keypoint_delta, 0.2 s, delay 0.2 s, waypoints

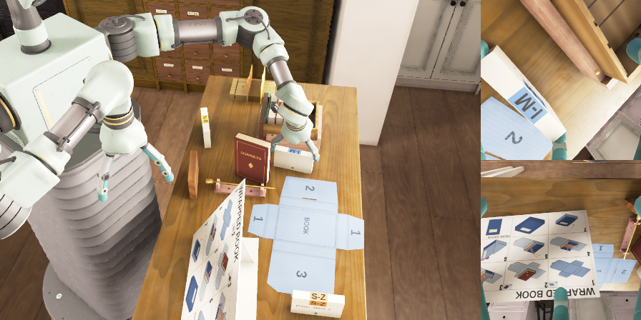R -236 750 686, 0 100 0, 61 0 79, 142, tips 0 -82 147, 71 41 147, -71 41 147. L 175 1015 1057, 13 90 42, 28 -44 86, 139, tips 0 75 147, 67 -41 145, -67 -41 145. Base. Camera 1098, 0 72 69, 100 0 0

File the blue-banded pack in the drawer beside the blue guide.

R500500500500500501500499501 L501465501493510486505493512t500500500i492505503m508505503 B500500500
